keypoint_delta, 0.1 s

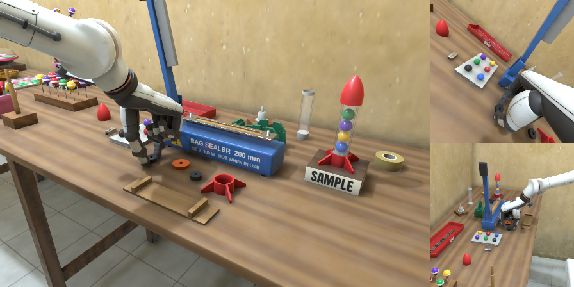R -150 322 629, 0 100 0, 53 0 85, 9, tips 21 45 176, 22 87 178, 9 62 96, -14 57 85, -30 58 77. Base. Camera 344, 0 42 91, 100 0 0

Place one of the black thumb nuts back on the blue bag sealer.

R501497500504499506495499492t501511497i501491498m500500496r499501496l500501497 B500500500
